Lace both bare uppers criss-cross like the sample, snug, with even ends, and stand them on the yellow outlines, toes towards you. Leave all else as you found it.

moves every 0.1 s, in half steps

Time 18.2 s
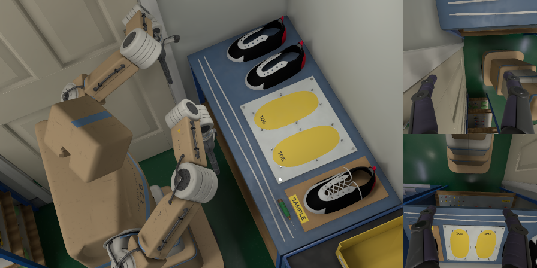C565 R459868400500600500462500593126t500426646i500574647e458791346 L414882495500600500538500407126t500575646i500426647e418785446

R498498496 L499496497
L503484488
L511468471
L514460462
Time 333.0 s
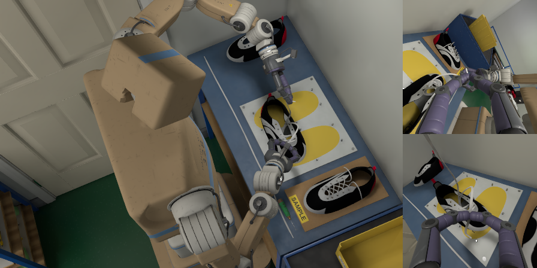C565 R525879409532553578582525449000t500493630i500506630e477853303 L525851436536537414466419452000t500505647i500494648e447799506

R582422489581518524500e504496479
R561442493562512517500e505498496
R535464496537508509500e502500504
R513484498515504502500e500502507
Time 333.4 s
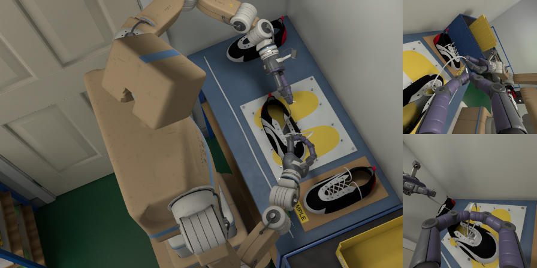C565 R538867408536521591572555459000t500493630i500506630e477852300 L525851436535537414466419452000t500505647i500494648e447798506

Rt500504498i500495498
R499498497503500499500t500503498i500497499
hold
hold
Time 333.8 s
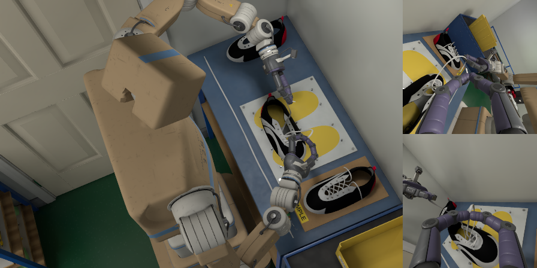C565 R538866408537518591572556460000t500493631i500506630e477852300 L525851436536537414466419452000t500505647i500494648e447799506

hold
hold
hold
hold
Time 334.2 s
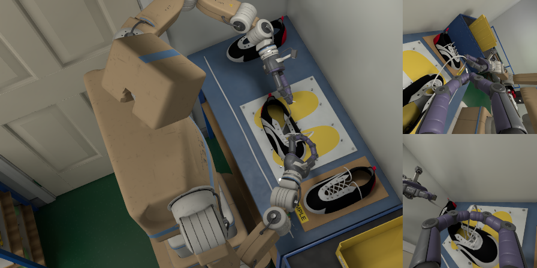C565 R538866408537518591572556460000t500493631i500506630e477852300 L525851436535537414466419452000t500505647i500494648e447799506

hold
hold
hold
hold
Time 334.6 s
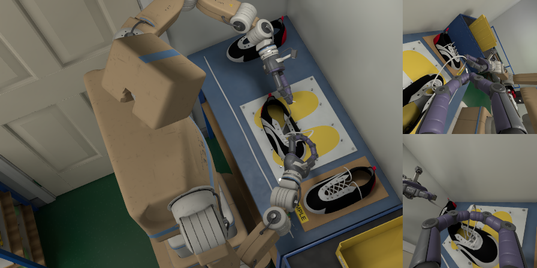C565 R538866408537518591572556460000t500493631i500506630e477852300 L525851436535537414466419452000t500505647i500494648e447799506

hold
hold
hold
hold
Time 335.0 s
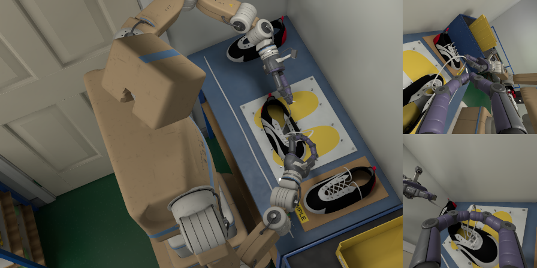C565 R538866408537518591572556460000t500493631i500506630e477852300 L525851436535537414466419452000t500505647i500494648e447799506

hold
L494500494500498500500
L475512475498494496500
L451528454496490495500
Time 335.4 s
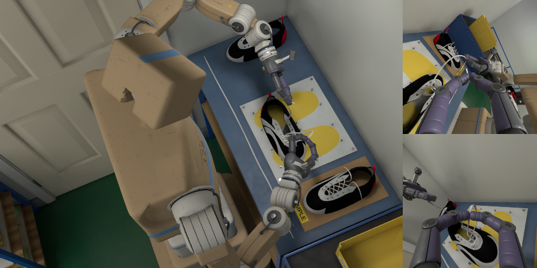C565 R538866408537518591572556460000t500493631i500506630e477852300 L523852434537536414466419452000t500505647i500494648e445800507

L429544433494486494500
L420554420493484496500
L425564424493480503500
L437574431493478512500
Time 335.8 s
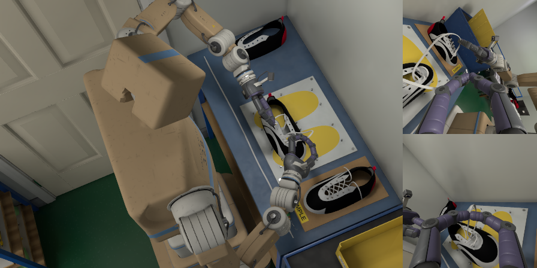C565 R538866408537518591572556460000t500493631i500506630e477852300 L508863420547532418471418451000t500505647i500494648e435811507

L449584441494476522500
L456594445495474532500
L463596449493472538500
L472592450495472539500
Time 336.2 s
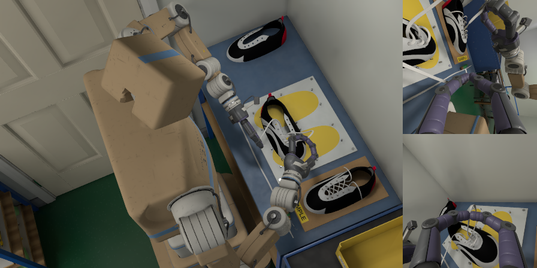C565 R538866408537518591572556460000t500493631i500506630e477852301 L499882409554539425497412452000t500505647i500494648e432825499

L482582445495472539500
L493566442494474536500e520546444
L502556440495478532500
L509548440497484524500
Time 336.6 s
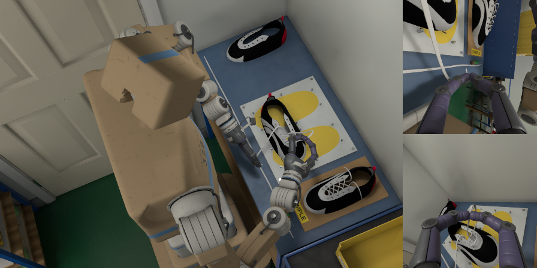C565 R538866408537518591572556460000t500493631i500506630e477852301 L498897398555550433528414458000t500505647i500494648e435835488

L515540441499490513500
L519530446
L518518462
L512508477i500519491
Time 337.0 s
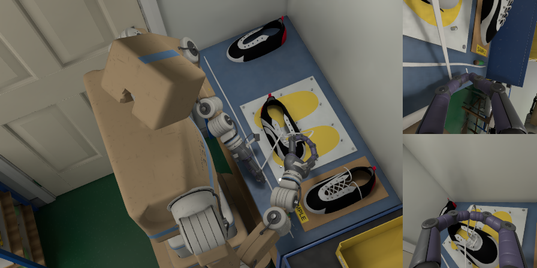C565 R538866408537518591572556460000t500493631i500506630e477852301 L501905387555553435535415460000t500505647i500494648e439841477

L505502489t500494496i500511494
Lt500506498i500498497
L500498500t500514499i500488499
Lt500514500i500486500
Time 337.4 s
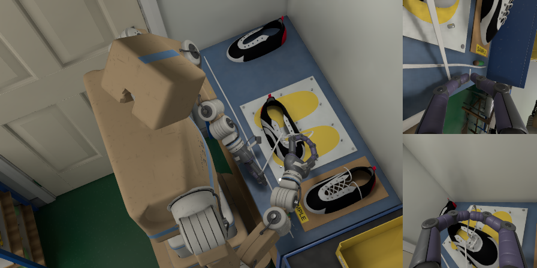C565 R538866408537518591572556460000t500493631i500506630e477852301 L502905386555553436535415460000t500508646i500493646e440842475

Lt500511500i500488501
Lt500504500i500495500
hold
Lt500499500
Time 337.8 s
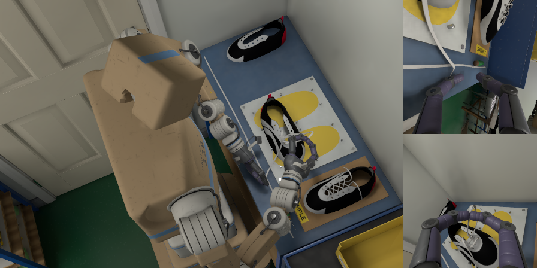C565 R538866408537518591572556460000t500493631i500506630e477852301 L502905386555553436535415460023t500521646i500481646e440842475

L497496501
L494492499
L488474497
L481454500
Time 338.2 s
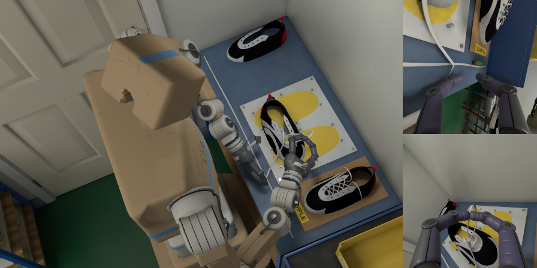C565 R538866408537518591572556460000t500493631i500506630e477852301 L501903386555553436535415460022t500520646i500481646e439841476

R497496501 L477440519499500502500
L478436540500500504500
L477432568495498511500
L480430586492498516500
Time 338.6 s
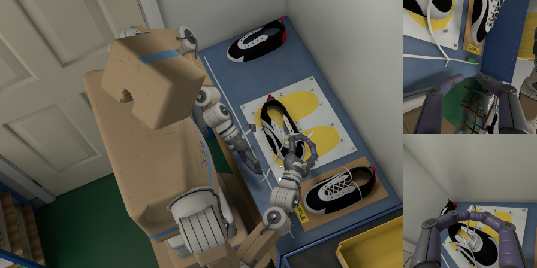C565 R538866408537518591572556460000t500493631i500506630e477852301 L497891394554555436538416461022t500520646i500481646e436835488

L484438584493498519500
L488452565495498516500
L493474535
L496490510498500503500
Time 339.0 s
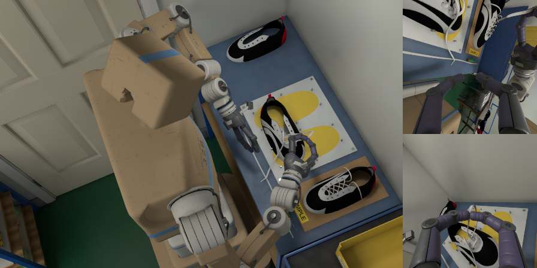C565 R538866409537518591572556460000t500493631i500506630e477852301 L495881408549558435547419464022t500520646i500481646e433824500

hold
L499498497
R499500502497498501500 L501498505500498504500t500499500
R503508525488490500500 L518502539500492526500t500496499i500505499
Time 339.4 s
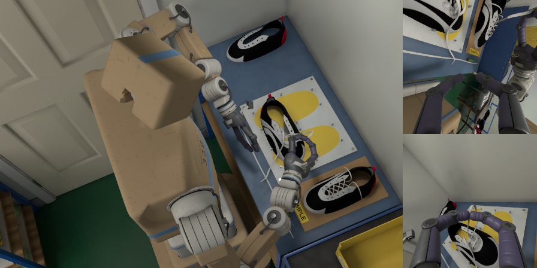C565 R538866409536519591572556460000t500493631i500506630e477852301 L495881408548558435549420465022t500520646i500481646e434823500

R508518552479480496500 L537508577501486552500t500499500i500500501
R512528576472470497500 L551510601502476569500t500497499i500505499
R511534582469468497500i500496498 L548510602506472571500t500501500i500499500
R507536570473474498500t500504497i500495497 L535506585507472558500i500499500
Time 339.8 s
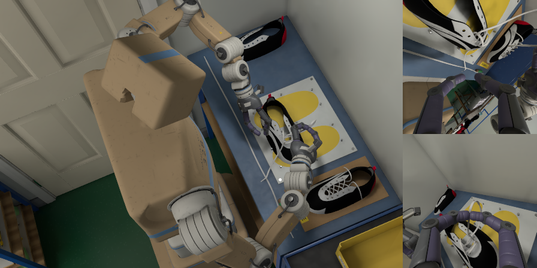C565 R541873423520534592580548464000t500493631i500506630e494849313 L503884426529576441581448474016t500517645i500484646e445811502

R500534547484484500500t500505497i500494497 L520504559505474541500t500502501
R494528525493492500500i500493496 L509500531505484522500
R495522509i500494497
R498512499498500499500t500503498i500496498
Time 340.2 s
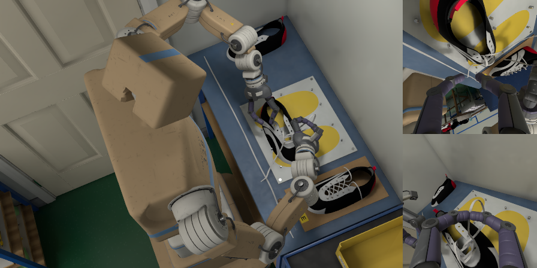C565 R541879430513541590583545467000t500493631i500506630e499846320 L506885434521582447592465483020t500519646i500482646e450808501

Ri500497499
hold
L498498499
hold
R497498498
R497498498502502501500
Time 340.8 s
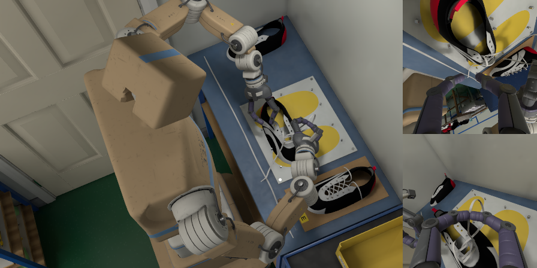C565 R541880430514542590583545467000t500493631i500506630e499846321 L506885434521582447592465483020t500519646i500482646e450808501

R499502497502512508500
R502506497505522515500
R501512498509534524500
R502514497511542528500
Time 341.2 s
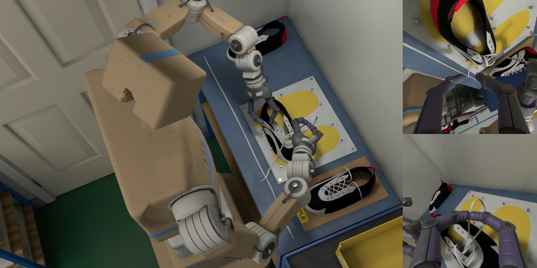C565 R541882430522540589572554457000t500493631i500506630e493849321 L506885434521582447592465483020t500519646i500482646e450808501

R502514497512546531500i500496498
R503516495511548532500e437516522
R503516495510546530500
R502514497510540525500t500504497i500495497
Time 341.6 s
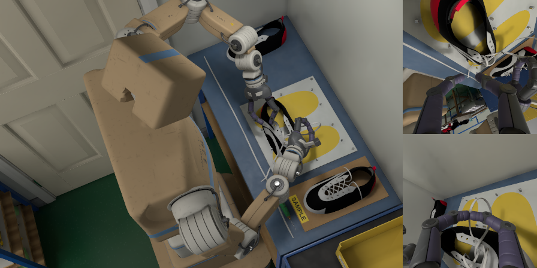C565 R543886429541540582542571444000t500493631i500506630e480852326 L506885434521582447592465483020t500519646i500482646e450808501

R502508497507530519500i500494497
R501504498504520512500i500495497
Rt500503498i500497498
R499498497
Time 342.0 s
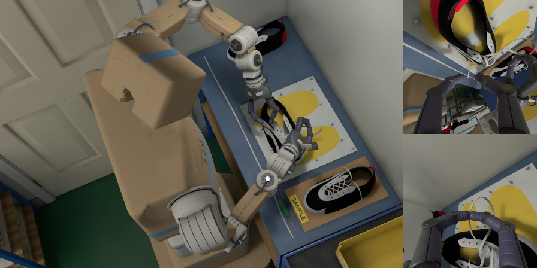C565 R543888429549542576526577441000t500493631i500506630e474853330 L506885434521582447592465483020t500519646i500482646e450808501

R499496497500500500500
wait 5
R499496497
hold
hold
hold
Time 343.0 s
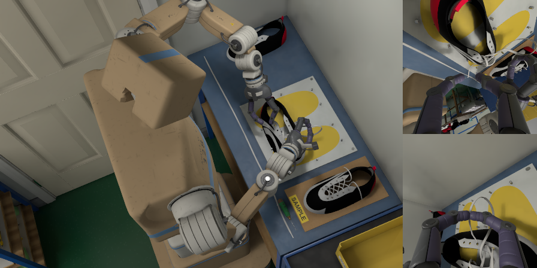C565 R543887429549542576526577441000t500493631i500506630e474853330 L506885434521582447592465483020t500519646i500482646e450808501

R493496496519502493500
R489496495535502484500
R487498494535502484500i500496498
R491496495525500490500
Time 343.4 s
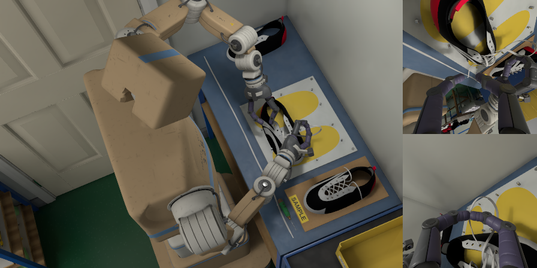C565 R542887429553522582532584456000t500493631i500506630e472853328 L506885434521582447592465483020t500519646i500482646e450808501

R495498497513500494500
hold
hold
hold
R500498500
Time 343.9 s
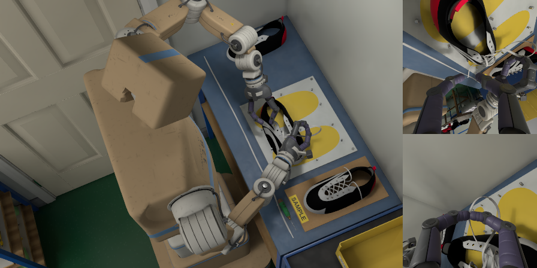C565 R542887429553518583534585459000t500493631i500506630e472853328 L506885434521582447592465483020t500519646i500482646e450808501

R501500503
R500504500
R496506495
R492504490
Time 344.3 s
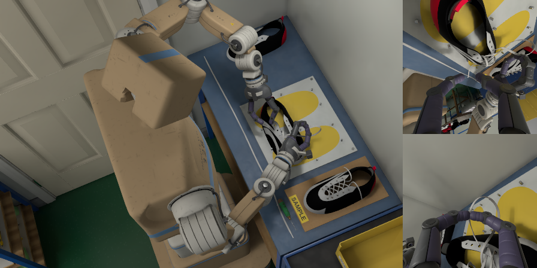C565 R541888429553518583534585459000t500493631i500506630e472853329 L506885434521582447592465483020t500519646i500482646e450808501

R489502487
R492498483
R494496482
R497494486
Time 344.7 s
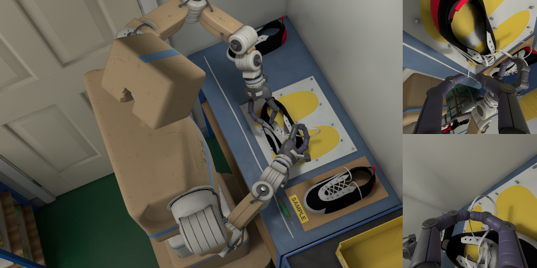C565 R540888426553518583534585459000t500493631i500506630e470854327 L506885434521582447592465483020t500519646i500482646e450808501

hold
hold
hold
R495504497
R492510498
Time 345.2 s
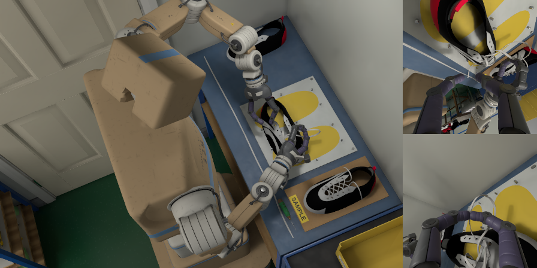C565 R539889426553518583534585459000t500493631i500506630e470854326 L506885434521582447592465483020t500519646i500482646e450808501

R490510496
R494506499
hold
hold
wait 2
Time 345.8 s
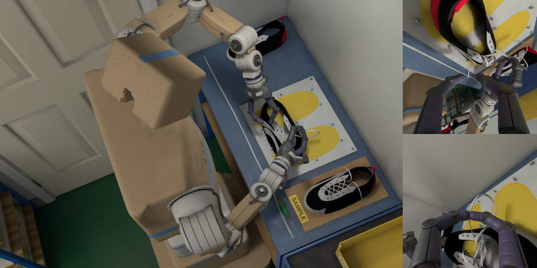C565 R539890426553518583534585459000t500493631i500506630e470854327 L506885434521582447592465483020t500519646i500482646e450808501

R494502499499500502500
R489506503496498502500
R489504510491496504500
R491500515488496504500
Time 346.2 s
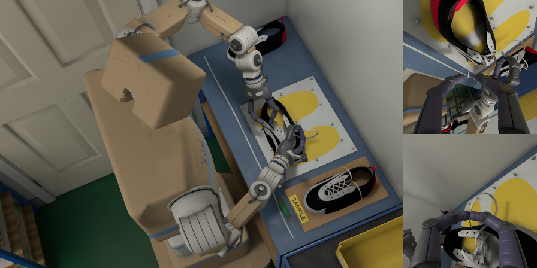C565 R537892427551523583533584456000t500493631i500506630e469854327 L506885434521582447592465483020t500519646i500482646e450808501

R492502514484494507500
R492504509479492508500
R492506505475492510500
R492506505473492509500e523496505
